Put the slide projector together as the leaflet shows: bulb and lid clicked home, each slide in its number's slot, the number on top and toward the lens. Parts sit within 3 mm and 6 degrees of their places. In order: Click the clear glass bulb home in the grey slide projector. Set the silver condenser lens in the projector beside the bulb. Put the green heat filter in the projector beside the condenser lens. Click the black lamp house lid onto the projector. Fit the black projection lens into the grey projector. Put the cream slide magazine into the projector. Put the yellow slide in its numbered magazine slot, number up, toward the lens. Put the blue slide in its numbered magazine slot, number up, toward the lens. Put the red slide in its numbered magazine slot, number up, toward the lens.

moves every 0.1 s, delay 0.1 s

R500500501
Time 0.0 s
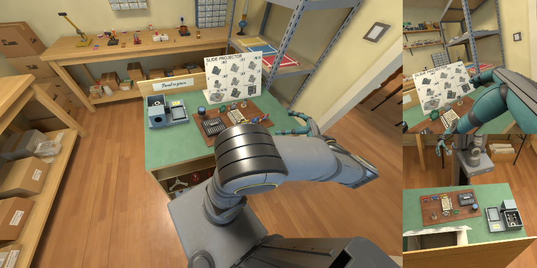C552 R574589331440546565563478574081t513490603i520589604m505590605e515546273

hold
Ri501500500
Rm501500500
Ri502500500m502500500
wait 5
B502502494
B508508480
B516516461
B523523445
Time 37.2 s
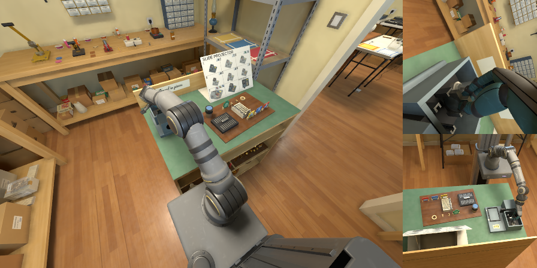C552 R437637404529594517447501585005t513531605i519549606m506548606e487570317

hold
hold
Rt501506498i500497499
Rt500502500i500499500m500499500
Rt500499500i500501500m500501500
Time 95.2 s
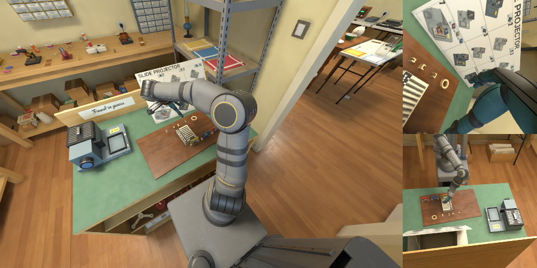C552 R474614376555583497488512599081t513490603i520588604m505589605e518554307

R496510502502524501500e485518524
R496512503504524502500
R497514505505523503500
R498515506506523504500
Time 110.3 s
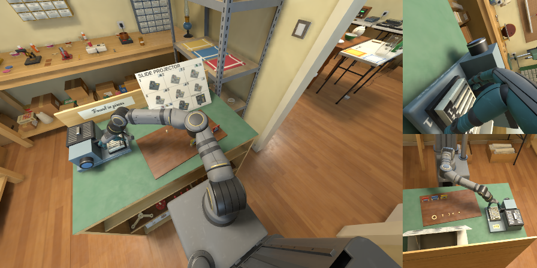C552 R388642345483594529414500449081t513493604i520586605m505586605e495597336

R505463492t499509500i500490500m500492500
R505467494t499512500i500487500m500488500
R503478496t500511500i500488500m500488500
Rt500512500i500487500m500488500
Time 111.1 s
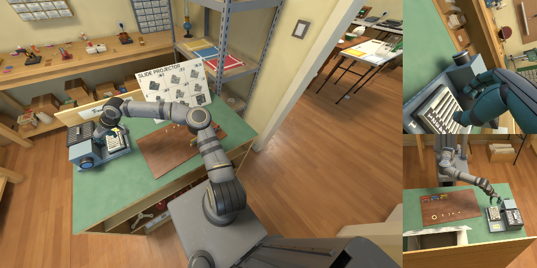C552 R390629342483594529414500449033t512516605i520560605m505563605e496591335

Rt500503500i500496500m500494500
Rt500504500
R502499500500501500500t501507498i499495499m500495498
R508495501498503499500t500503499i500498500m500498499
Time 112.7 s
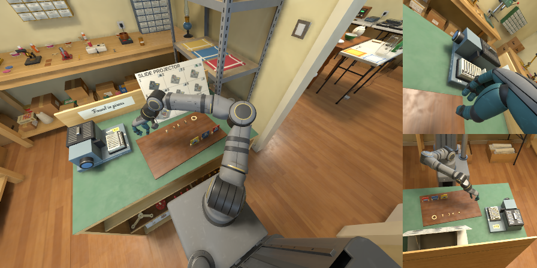C552 R432628350498600499400498503018t513524605i520554605m505555605e533583333

R554501512486519501500
R554502512487519502500
R554502512487519502500
R554502511488520503500e543510472
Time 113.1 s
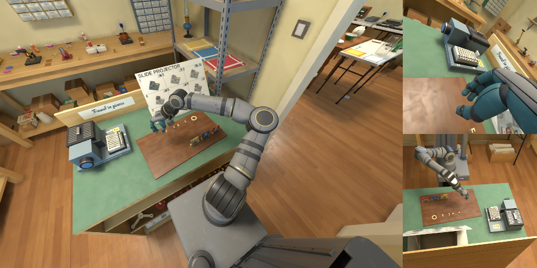C552 R450628353493598484404498526018t513524605i520554605m505555605e549584327

R554501511488520504500
R554501511488520505500
R555502511488519506500
R555502511489519506500
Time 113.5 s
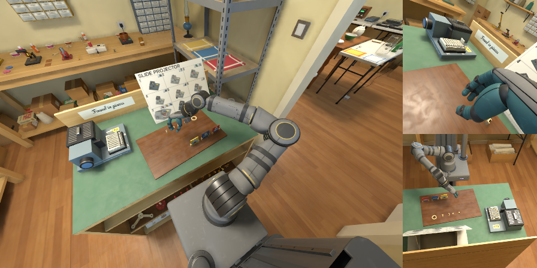C552 R468629356483595473413498549018t513524605i520554605m505555605e564588316

R555502511489519507500
R554502510489519507500
R553503510490519508500e522518463
R548506508491518507500e518517466
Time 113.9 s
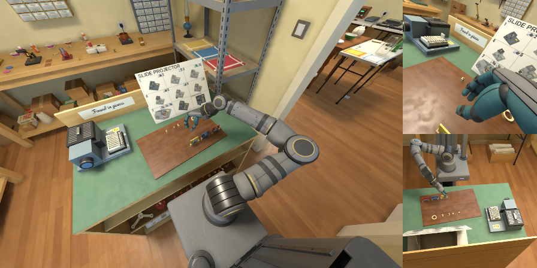C552 R486629360468589467426498567018t513524605i520554605m505555605e574593303

R539510505492517507500
R521516500493513505500
R504519495496508503500
R495515495
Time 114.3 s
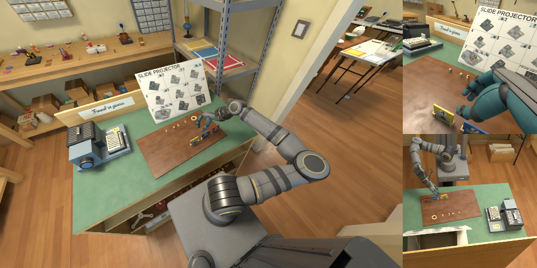C552 R498633361455582466440500580018t513524605i520554605m505555605e580598292

hold
R498503500500500500500
hold
hold
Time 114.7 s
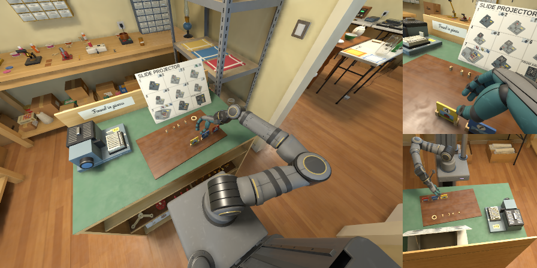C552 R497636360454582466441500581018t513524605i520554605m505555605e580599291

hold
hold
hold
R499500501
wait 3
R496507497
R492514493
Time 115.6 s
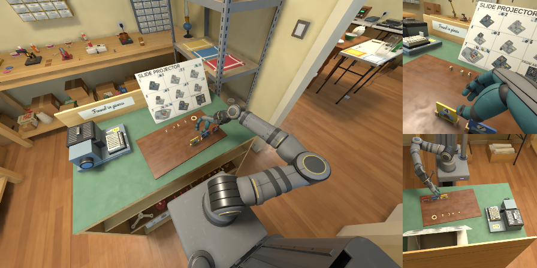C552 R497636360454582466441500581018t513524605i520554605m505555605e580599291

R489519491
R489518492
R490516493
R491514494
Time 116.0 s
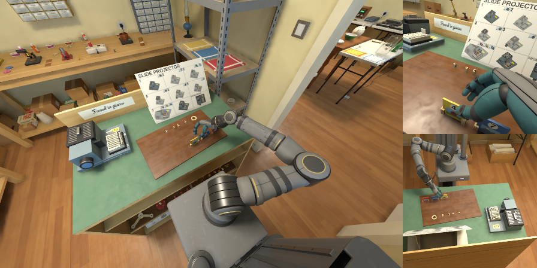C552 R493642357454582466441500581018t513524605i520554605m505555605e580599291

R492513494
R493513495
R495509496
hold
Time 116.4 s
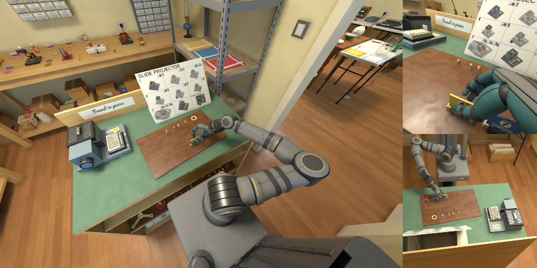C552 R491646355453582466441500581018t513524605i520554605m505555605e580599292

R499501500
Rt500503500i500498500m500497500
Rt500506500i500496500m500495500
Ri500496500m500495500
Rt500505500i500496500m500495500
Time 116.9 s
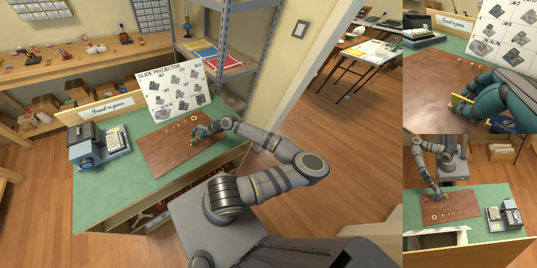C552 R490647355454582466441500581014t513527605i520553605m505553605e580599292

Rt500505500i500495500m500495500
Rt500505500m500495500
Rt500505500i500495500m500495500
Ri500495500
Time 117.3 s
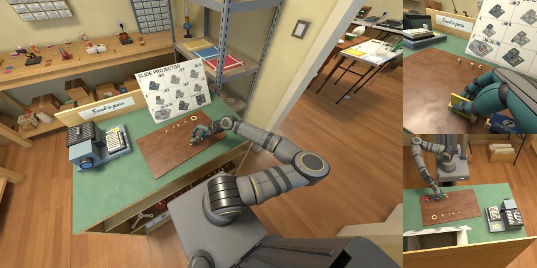C552 R490647355454582466441500581002t513532605i520547605m505547606e580599292

Rt500502499i500497500m500499499
Rt500507498i499498499m500497498
R499499500t500509496i499498498m500496497
R499495501m500496498e501501499
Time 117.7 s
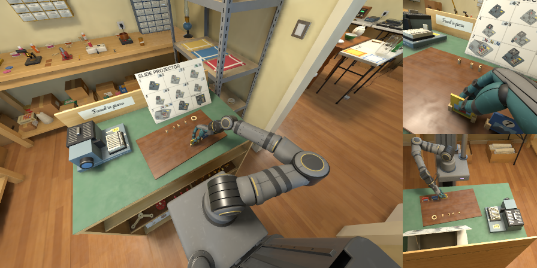C552 R490647355454582466441500581000t513533605i520545606m505546606e580599292

R499489501t501509497i499496498m500495498e500499499
R500483501i499496499e500498498
R500479501
R500479500
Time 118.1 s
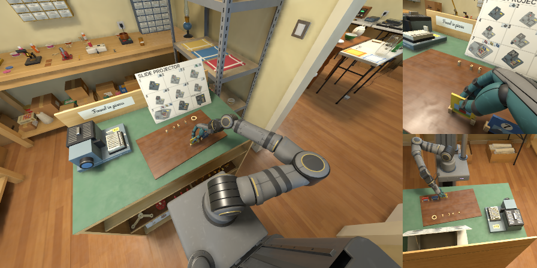C552 R490644355454582467441500581000t513534605i520546605m506546605e580598292

R499481500
R499487500
hold
R500498501
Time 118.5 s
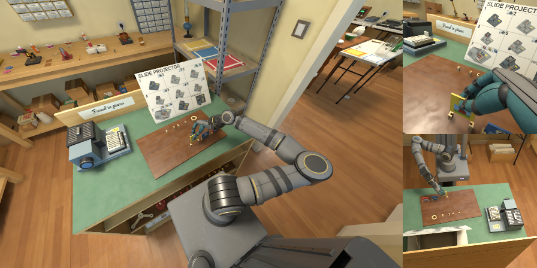C552 R490637355454582467441500581000t513534605i520546606m506545605e580596291

hold
hold
R495492500
R487485500500501500500
R470484499
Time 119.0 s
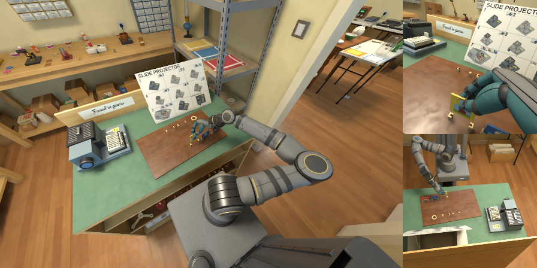C552 R490637355453582466441500581000t513534605i520546606m506545605e580596291

R453489498501502499500
R440493497e473463534
R434494497502502499500e464458537
R432494497502502499500e456456536
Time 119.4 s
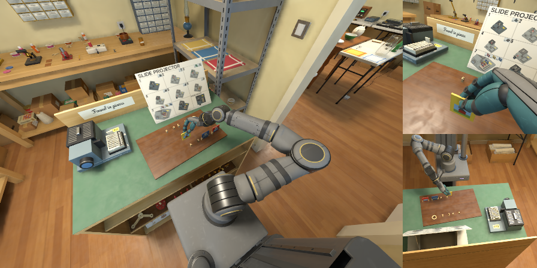C552 R477632354454583468443500582000t513534605i520546606m506545605e574587298

R432494497
R432494497501502499500
R432494497501502499500
R432494497502502499500
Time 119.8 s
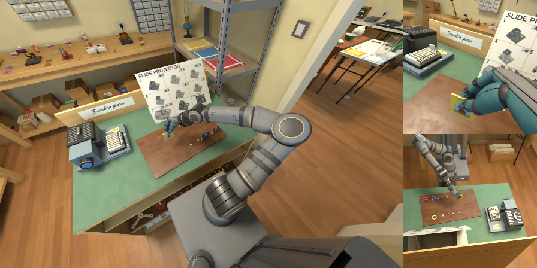C552 R455630353455584470444500583000t513534605i520546606m506545605e558572310

R433494497502502499500
R433494497502502500500
R433493497502502500500
R433493497502503500500
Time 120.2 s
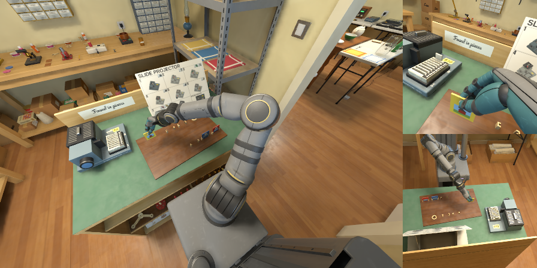C552 R432629352456585471446500584000t513534605i520546606m506545605e535561314

R433492497502503499500e437497501
R433492498502503499500e441505503
R433493498502502499500e444513507
R434494498502502499500e445517506
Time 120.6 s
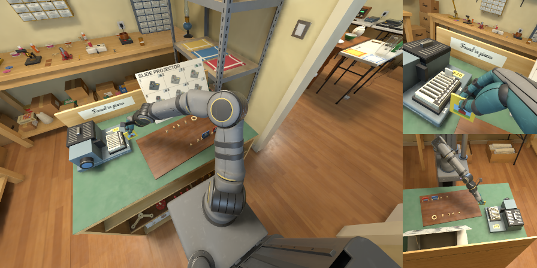C552 R409627351456586474448499585000t513534605i520546606m506545605e514559316

R437495498502502499500e448521506
R449502498502502499500e456521504
R465510499
R482518500
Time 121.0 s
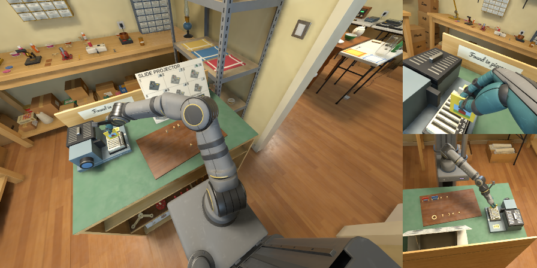C552 R388625350457587476449499586000t513534605i520546606m506545605e496566318

R493521501501501500500
R499516501
hold
R501502501
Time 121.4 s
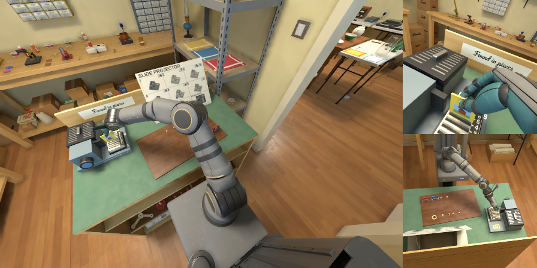C552 R383631350457587477450498587000t513534605i520546606m506545605e491569318

hold
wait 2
R501499501
R502499501
hold
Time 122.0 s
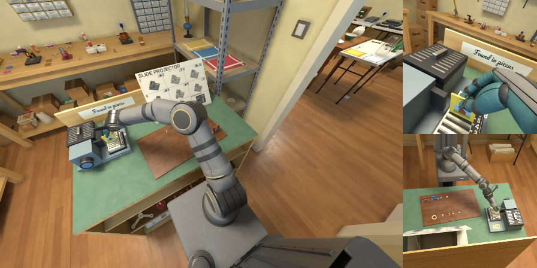C552 R383632350457587477450498587000t513534605i520546606m506545605e490569318

hold
hold
R501498500504500501500
R501498499506500503500
R501500499506500503500
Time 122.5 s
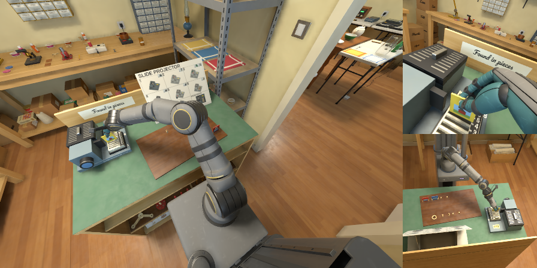C552 R383632350457588478450497587000t513534605i520546606m506545605e491569318

R501504499
R501507500
R500507500
R499506500
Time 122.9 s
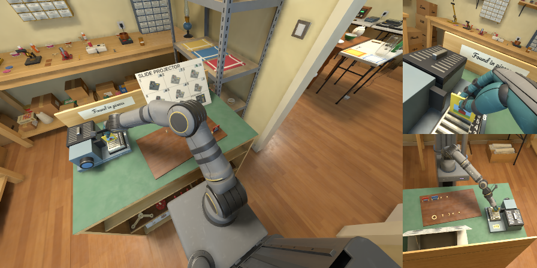C552 R383633350455587483450491586000t513534605i520546606m506545605e489566315

R498504499
R499502500499500502500
R501502501497500505500
R504502502496500507500
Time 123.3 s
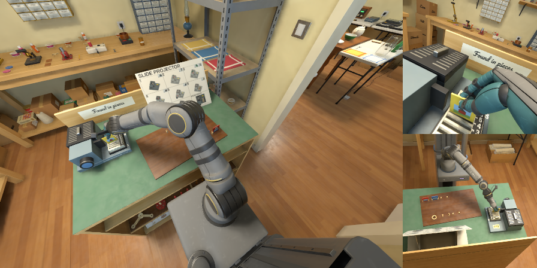C552 R383635350454587483450491586000t513534605i520546606m506545605e488567314

R505503502496500507500
R504503502497500505500
R503504502
R502503502t502508497
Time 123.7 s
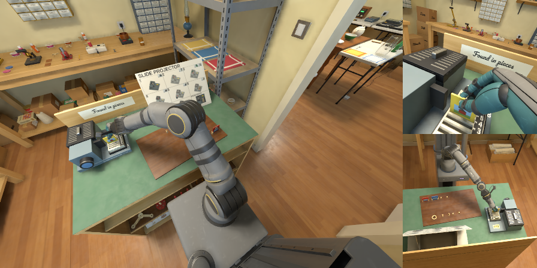C552 R384636350448583479451491587000t513534605i520546606m506545605e488566313

hold
hold
hold
R501504501
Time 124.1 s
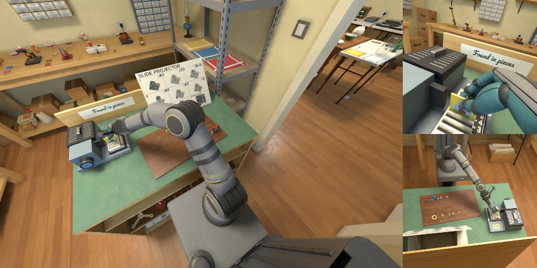C552 R384636350447582478451491587000t514534605i520546606m506545605e488566313

R500508501
R500510500
R500508500
R501505500
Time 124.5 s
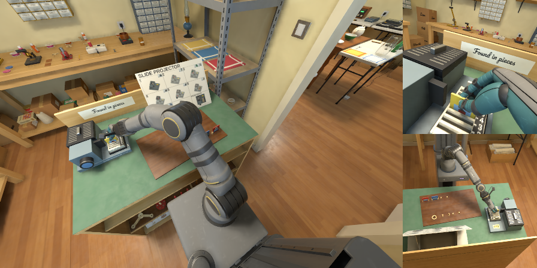C552 R384639350447582478451491587000t514534605i520546606m506545605e486566311

hold
hold
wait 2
Rt500504499i500498499m499498499
Rt501500500i500499500m500499500
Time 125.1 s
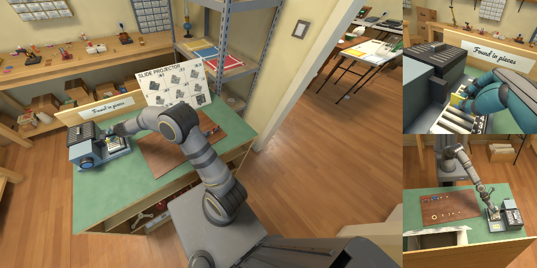C552 R384640350447582478451491587000t514534605i520546606m506545605e484566309

Rt500499500i500501500m500501500
Rt500499500i500502500m500502500
Rt500498500i500503500m500503500
Rt500497500i500503500m500503500
